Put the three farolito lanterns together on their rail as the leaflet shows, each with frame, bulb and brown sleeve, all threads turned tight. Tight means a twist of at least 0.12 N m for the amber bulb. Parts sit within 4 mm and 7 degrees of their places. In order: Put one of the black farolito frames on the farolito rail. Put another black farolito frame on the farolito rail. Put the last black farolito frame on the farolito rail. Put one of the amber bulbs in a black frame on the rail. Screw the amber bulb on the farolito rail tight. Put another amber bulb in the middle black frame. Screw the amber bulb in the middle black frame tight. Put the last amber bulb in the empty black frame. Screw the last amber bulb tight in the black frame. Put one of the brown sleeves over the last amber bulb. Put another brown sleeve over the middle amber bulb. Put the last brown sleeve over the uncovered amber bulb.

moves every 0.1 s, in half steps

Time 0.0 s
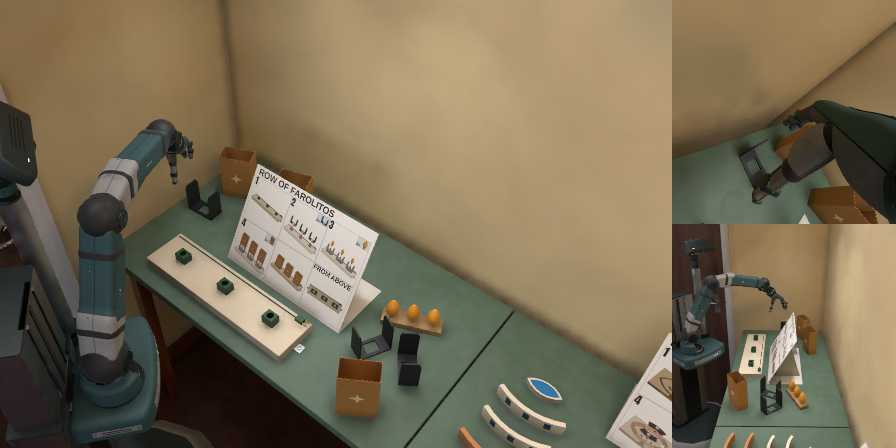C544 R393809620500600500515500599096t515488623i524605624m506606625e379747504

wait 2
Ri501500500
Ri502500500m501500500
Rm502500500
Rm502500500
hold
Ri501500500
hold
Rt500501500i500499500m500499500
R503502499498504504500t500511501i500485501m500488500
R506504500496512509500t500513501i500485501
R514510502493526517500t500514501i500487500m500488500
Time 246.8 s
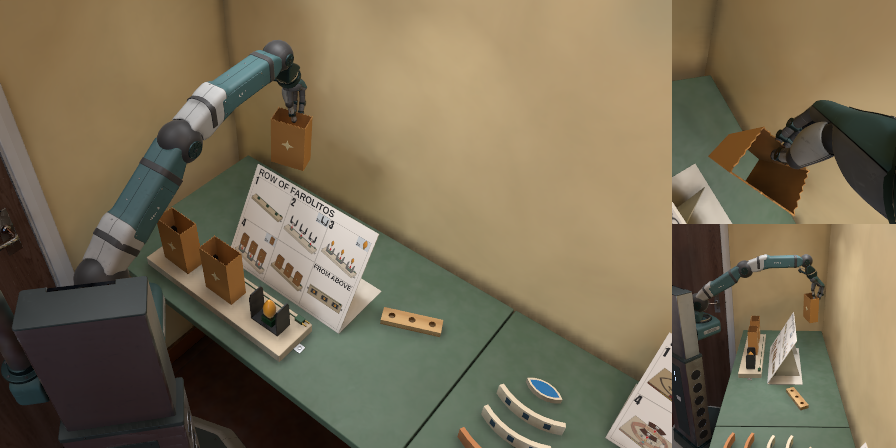C544 R476765626503597477537520591000t515539625i524554625m507554625e418723538

R496412434500506500500
R492430415499508502500
R490452401499510502500
R492470393500510500500
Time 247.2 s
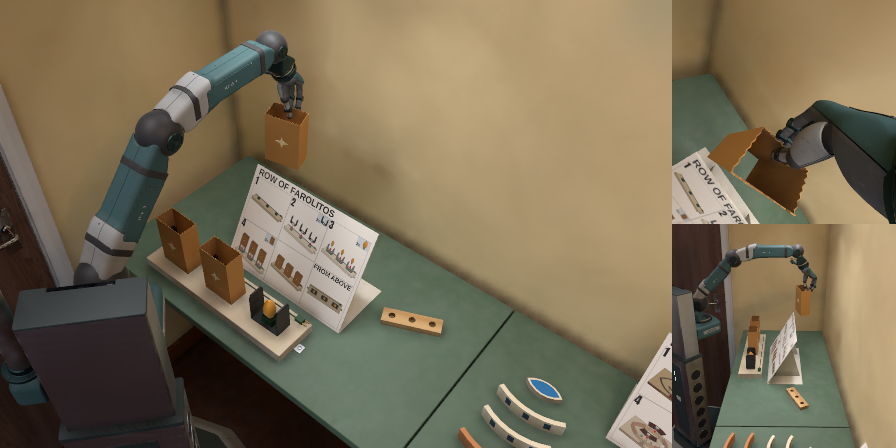C544 R474752608502597477543520588000t515539625i524554625m507554625e412707525

R493484388500510500500
R492492385498510499500
R492498385498510499500
R494500387498512499500
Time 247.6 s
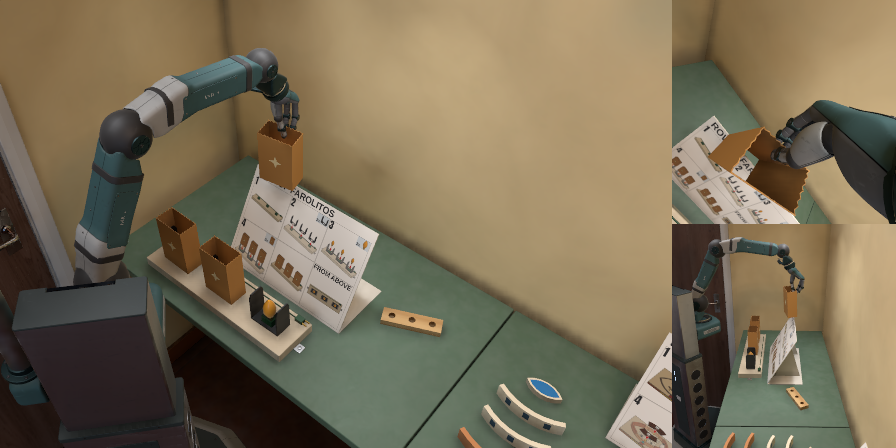C544 R472751584501598478549519585000t515539625i524554625m507554625e402694506

R494500387497512500500
R494500387496510499500
R494498387497510498500
R493498384497512498500
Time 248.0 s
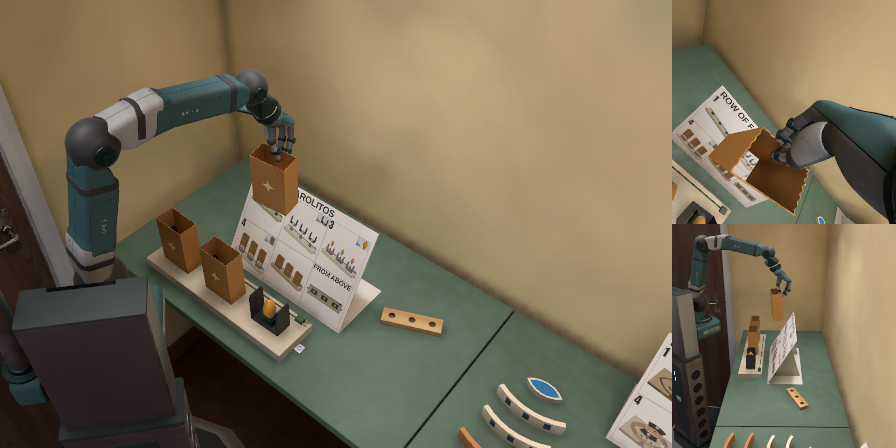C544 R470751561501597477556519580000t515539625i524554625m507554625e391689492

R493500384497512498500
R495506385494512498500
R497518389494510498500t501505499
R497534392494510498500
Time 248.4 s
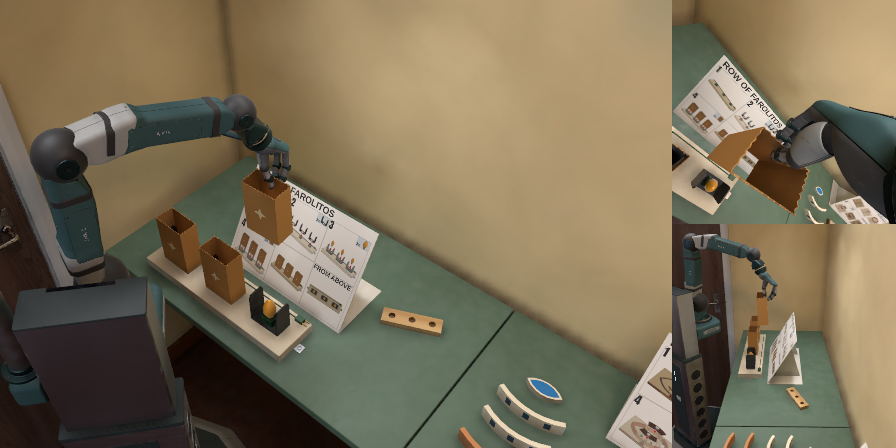C544 R468754538501597474563519575000t515539625i524554625m507554625e379687481

R498556405494510498500
R499576419494508498500
R501594440497506498500
R500604460497504498500
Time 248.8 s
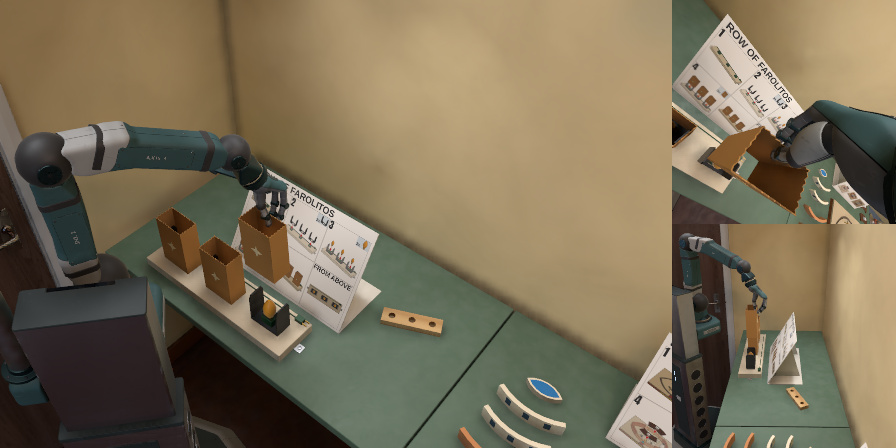C544 R467771524501596472568520571000t516540625i524554625m507554626e374687478

R501598478
R503584490
R502562497
R501540498
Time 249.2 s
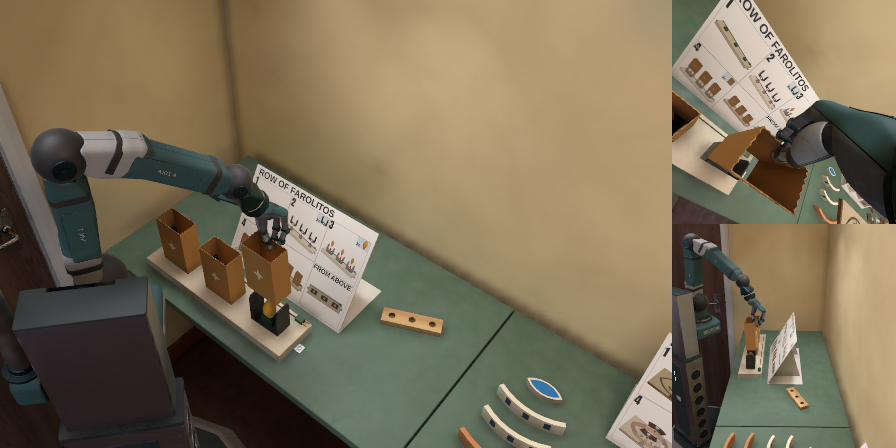C544 R467787522501596471568521571000t516540625i524554625m507554626e379687481

R498520499
hold
hold
hold
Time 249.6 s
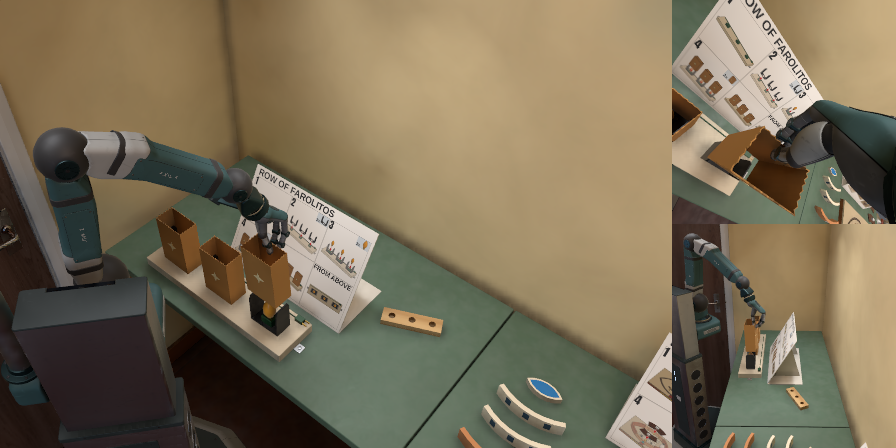C544 R467789522501596471568520571000t516540625i524554625m507554626e381687482

hold
hold
hold
R502506497498498503500
R506514495495498506500
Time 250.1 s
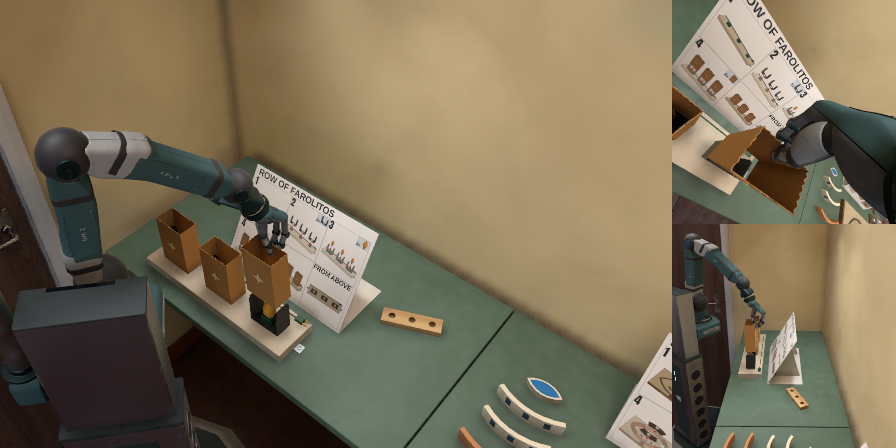C544 R467789521500595470567522571000t516540625i524554625m507554626e381687482

R505522496496498505500
R502524497498498503500
R498524499
R500524500
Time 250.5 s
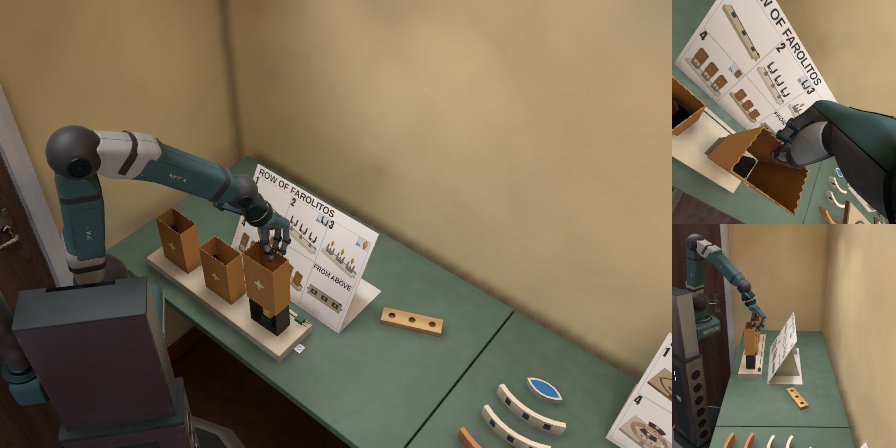C544 R468794521498595469566525571000t516540625i524554625m507554626e385687484

R500530500
R501534498
R501532498
R500528500
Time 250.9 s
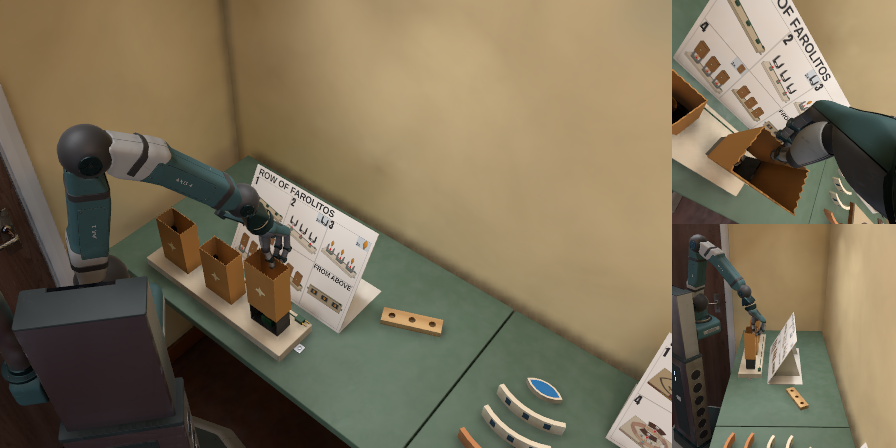C544 R468801521498595468566525571000t516540625i524554625m507554626e390688486

R498516499
R498506499
hold
hold
R500500500500498500500
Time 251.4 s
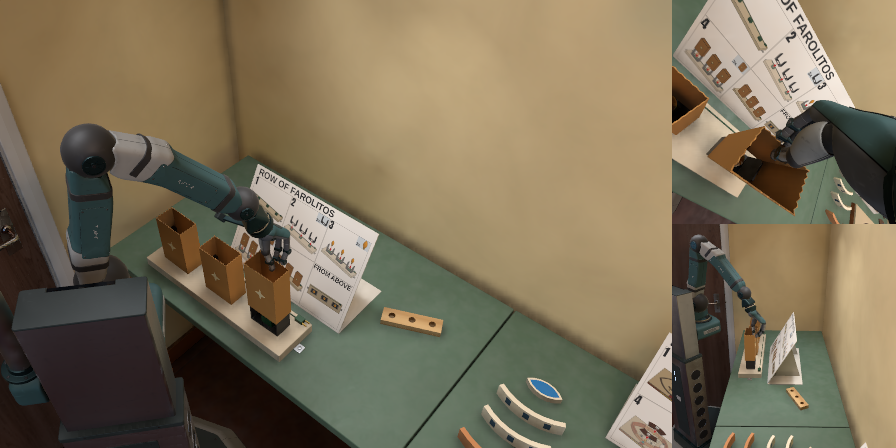C544 R468803521498595468566525571000t516540625i524554625m507554626e391688486

hold
hold
R500512500500500500500
R501524498
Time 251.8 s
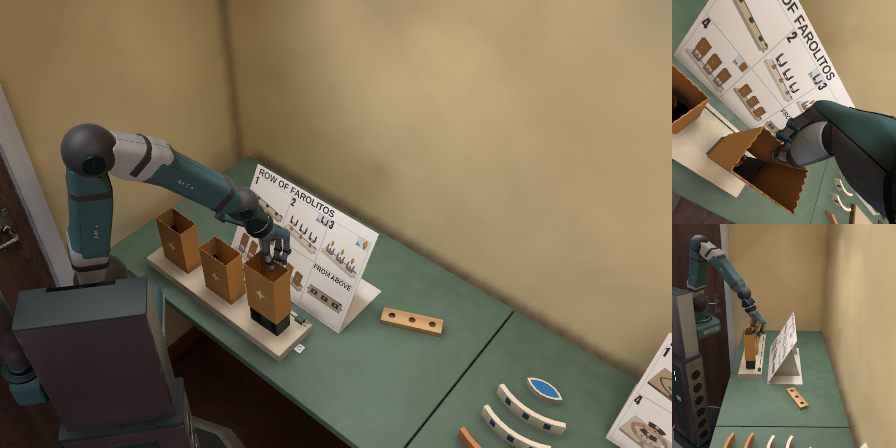C544 R468803521499595468566525571000t516540625i524554625m507554626e391688487

R501538498
R501544498
R501546498498498499500
R500542500
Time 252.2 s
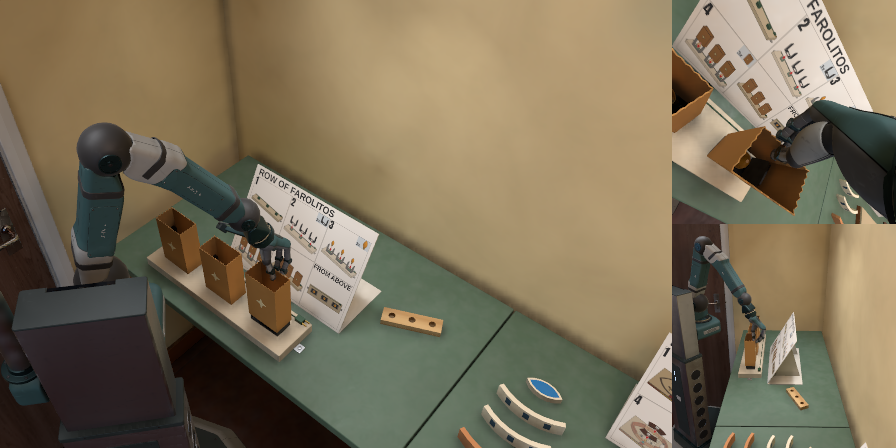C544 R468812520499595468565525572000t516540625i524554625m507554626e398690489

R499536502
R499526502
R500514500
R500504500
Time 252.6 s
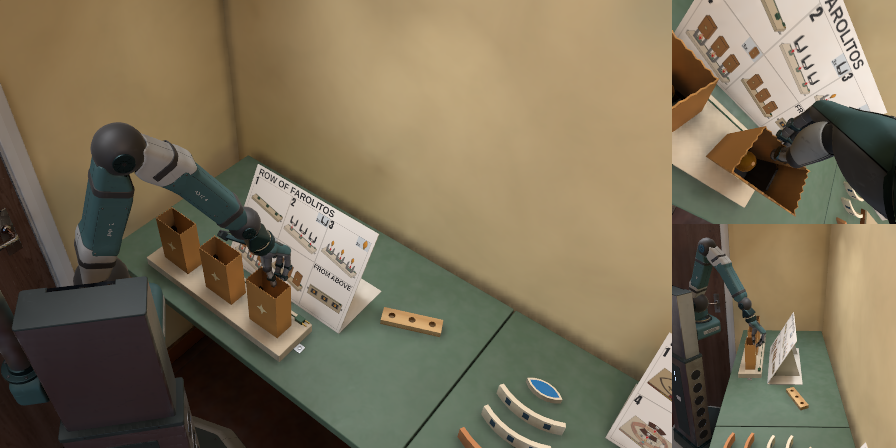C544 R468818521499595468565525572000t516540625i524553625m507554625e402691492

R500502500500500500500
Rt502505498i500499500m499498499
Rt501504499m500499499
Rt500501500i500499500
R498500499t500499500i500501499m500501500
Rt500497500i500503500m500504501
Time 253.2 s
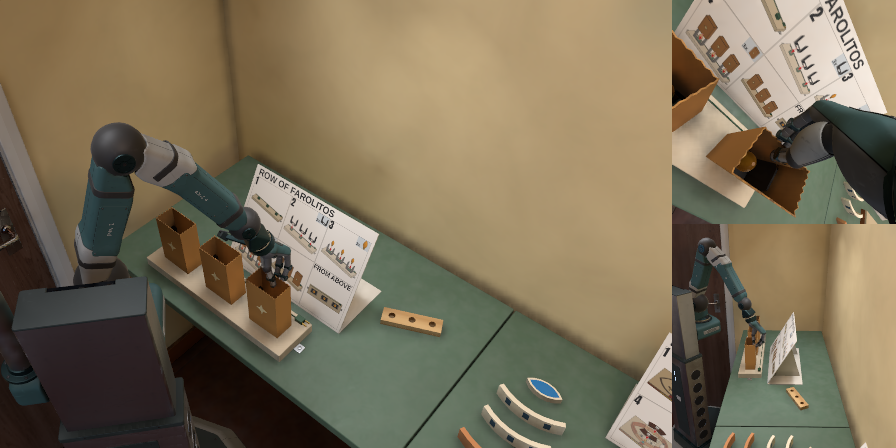C544 R468818521499595468565525572001t516538625i524554625m506554625e402691492

R500500500t500495500i500506500m500506501
Rt500485499i500515500m500514500
Rt500488499i500512500
hold
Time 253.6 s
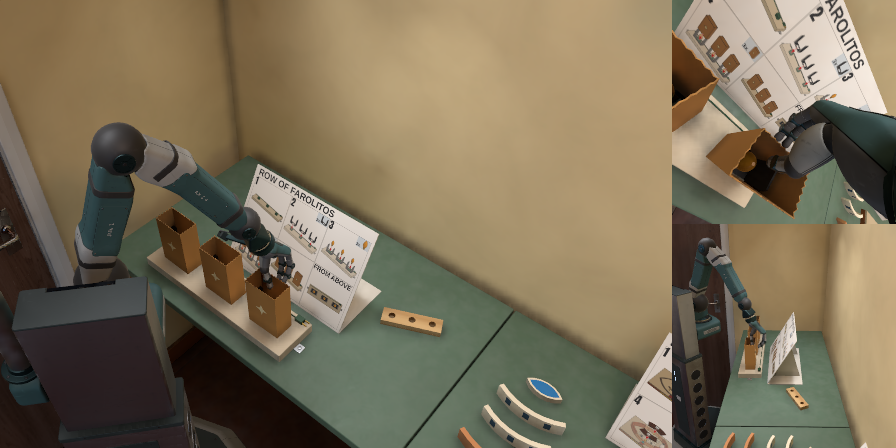C544 R468818521499595468565525572027t515526624i524567625m506568625e402691492

hold
R500486500
R500468500
R500444500
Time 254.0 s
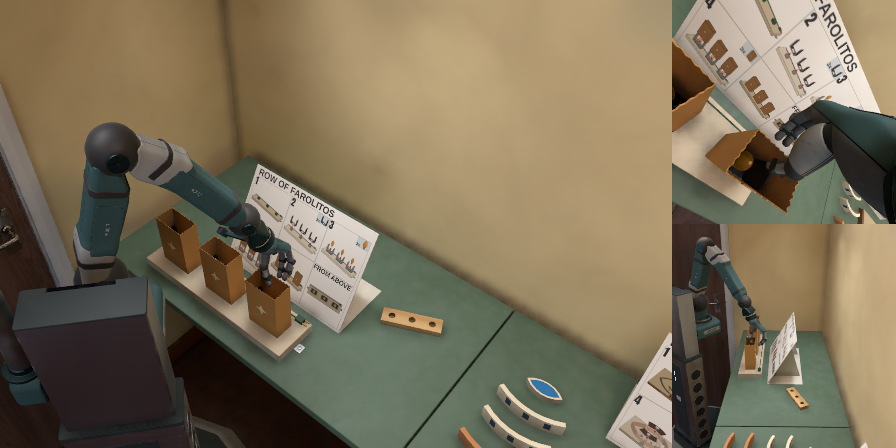C544 R468815521499595468565525572030t515524624i524568625m506569625e400690490

R500426500
R500410500
R500404500t500501500
R500422500
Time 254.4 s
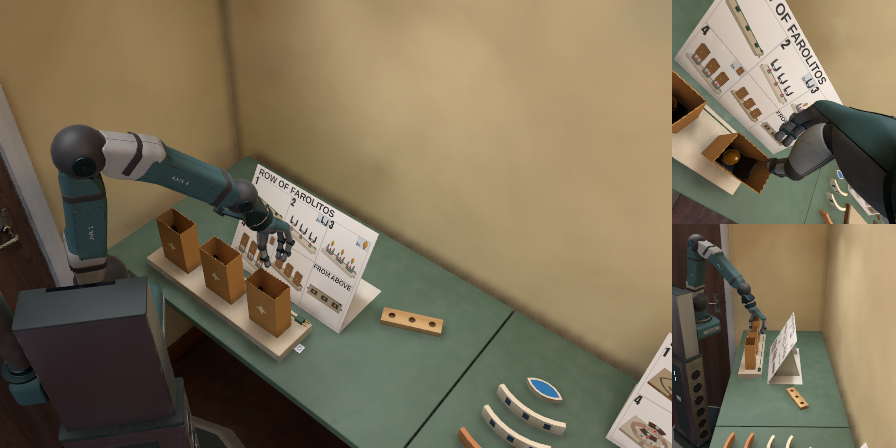C544 R468795521500595468565524572029t515524624i524568625m506569625e387687485

R500448500
R501476498
hold
hold
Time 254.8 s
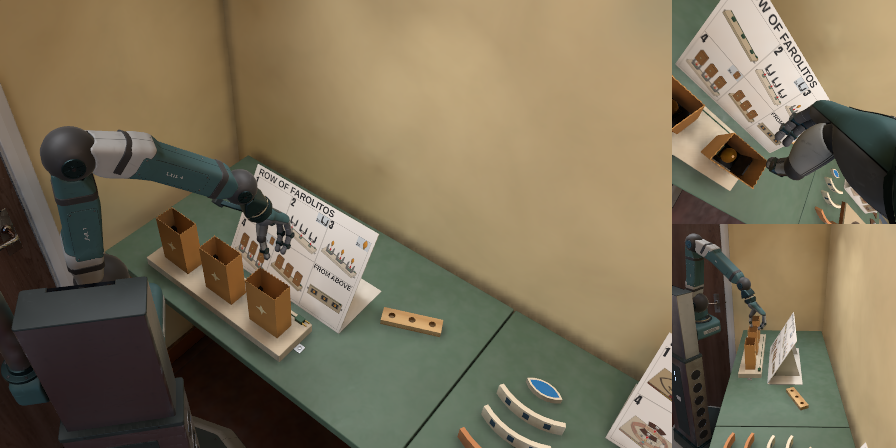C544 R468790521499595468565525572029t516525624i524568625m506569625e383687483

R500500500
hold
hold
hold
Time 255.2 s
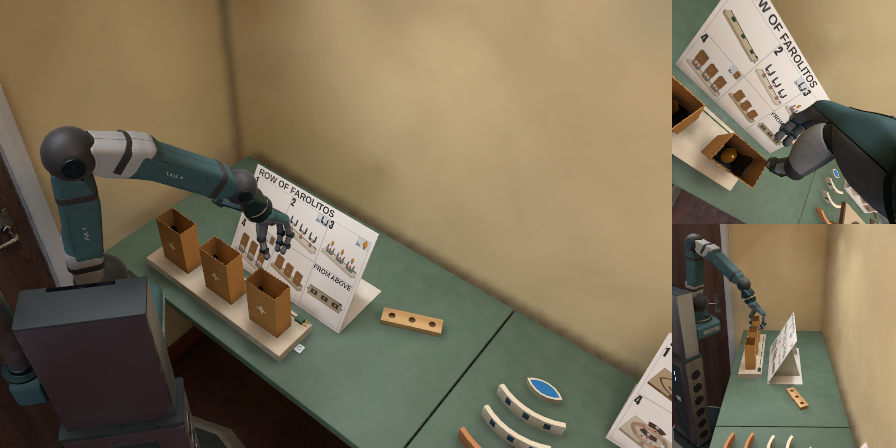C544 R468790521499595468565525572029t516525624i524568625m506569625e383687483

hold
hold
hold
hold
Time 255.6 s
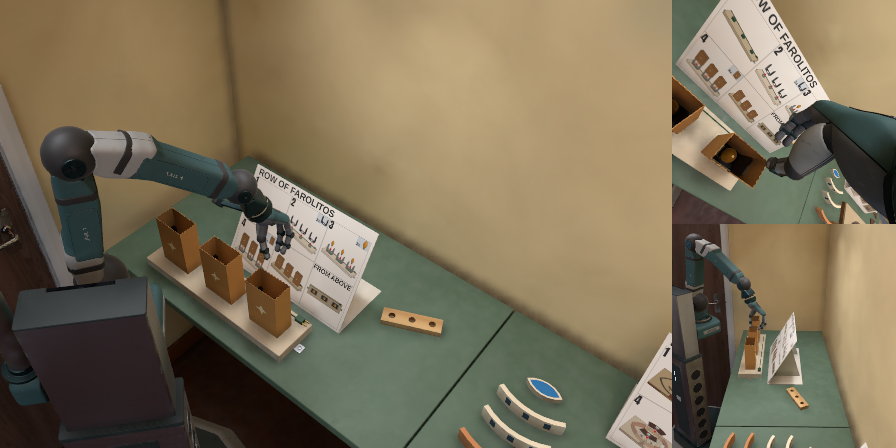C544 R468790521499595468565525572029t516525624i524568625m506569625e383687483

done
